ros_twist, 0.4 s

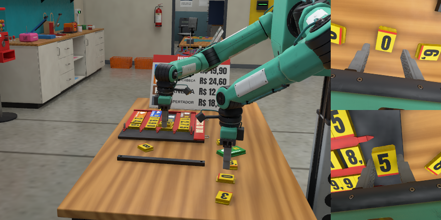R 570 68 930, 1 -1 -100, -4 100 -1, 39. L 322 408 928, 0 0 -100, -8 -100 0, 58. Base. Camera 368 1495 1403, 13 -95 -28, -99 -14 1

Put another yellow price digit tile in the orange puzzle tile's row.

right_twist: {linear: {x: -0.002, y: -0.002, z: -0.025}, angular: {x: 0.00, y: 0.00, z: 0.00}}
right_gripper: {position: 0.029}
left_twist: {linear: {x: 0.000, y: -0.001, z: -0.035}, angular: {x: 0.00, y: 0.00, z: -0.04}}
left_gripper: {position: 0.058}
cmd_vel: {linear: {x: 0.000, y: 0.000}, angular: {z: 0.000}}
